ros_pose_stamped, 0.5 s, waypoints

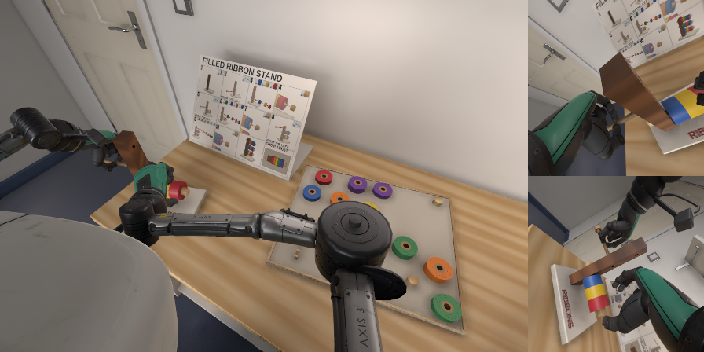R 532 185 130, 57 -1 -82, 62 65 43, 57, tips 15 11 125, 24 83 125, 6 83 125, -10 40 66, -22 39 59. L 586 355 137, 0 4 -100, -100 -5 0, 0, tips 18 -36 106, 21 -54 108, 7 -45 63, -10 -43 57, -21 -40 52. Base. Camera 178 -152 601, 67 17 -72, 20 -98 -4
right_pose: {position: {x: 0.5324, y: 0.1850, z: 0.1304}, orientation: {x: 0.398, y: 0.867, z: 0.120, w: 0.276}}
right_gripper: {position: 0.0570}
right_thumb: {thumb_x: 0.0148, thumb_y: 0.0107, thumb_z: 0.1247}
right_index: {index_x: 0.0237, index_y: 0.0827, index_z: 0.1254}
right_middle: {middle_x: 0.0064, middle_y: 0.0829, middle_z: 0.1255}
right_ring: {ring_x: -0.0099, ring_y: 0.0401, ring_z: 0.0660}
right_little: {little_x: -0.0215, little_y: 0.0392, little_z: 0.0594}
left_pose: {position: {x: 0.5857, y: 0.3546, z: 0.1365}, orientation: {x: -0.725, y: 0.689, z: 0.015, w: 0.017}}
left_gripper: {position: 0.0000}
left_thumb: {thumb_x: 0.0181, thumb_y: -0.0360, thumb_z: 0.1056}
left_index: {index_x: 0.0207, index_y: -0.0543, index_z: 0.1079}
left_middle: {middle_x: 0.0066, middle_y: -0.0450, middle_z: 0.0631}
left_ring: {ring_x: -0.0105, ring_y: -0.0426, ring_z: 0.0566}
left_little: {little_x: -0.0211, little_y: -0.0398, little_z: 0.0524}
base: {forward: 0.0000, left: 0.0000, turn_left: 0.000}

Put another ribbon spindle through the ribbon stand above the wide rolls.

right_pose: {position: {x: 0.5324, y: 0.1849, z: 0.1304}, orientation: {x: 0.398, y: 0.867, z: 0.120, w: 0.276}}
right_gripper: {position: 0.0572}
right_index: {index_x: 0.0237, index_y: 0.0813, index_z: 0.1253}
right_middle: {middle_x: 0.0063, middle_y: 0.0819, middle_z: 0.1255}
right_ring: {ring_x: -0.0099, ring_y: 0.0408, ring_z: 0.0652}
right_little: {little_x: -0.0211, little_y: 0.0393, little_z: 0.0589}
left_pose: {position: {x: 0.5846, y: 0.3286, z: 0.1365}, orientation: {x: -0.725, y: 0.689, z: 0.013, w: 0.015}}
left_gripper: {position: 0.0006}
left_thumb: {thumb_x: 0.0198, thumb_y: -0.0438, thumb_z: 0.1021}
left_index: {index_x: 0.0202, index_y: -0.0457, index_z: 0.1027}
left_middle: {middle_x: 0.0066, middle_y: -0.0447, middle_z: 0.0634}
left_ring: {ring_x: -0.0107, ring_y: -0.0428, ring_z: 0.0561}
left_little: {little_x: -0.0204, little_y: -0.0397, little_z: 0.0528}
base: {forward: -0.0003, left: -0.0004, turn_left: 0.000}
